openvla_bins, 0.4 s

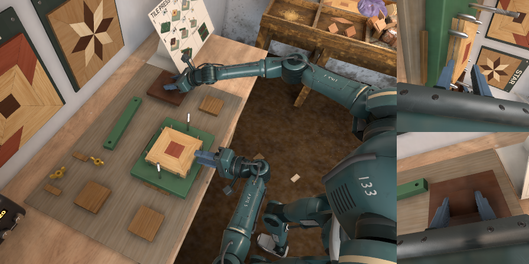R -122 -209 1092, -78 3 62, 40 -74 54, 45. L 4 86 872, -88 -17 44, -23 -66 -72, 33. Base. Camera 848, 6 -57 -82

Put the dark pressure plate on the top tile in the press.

129 122 119 128 128 128 81 133 128 125 128 128 128 88 128 128 128
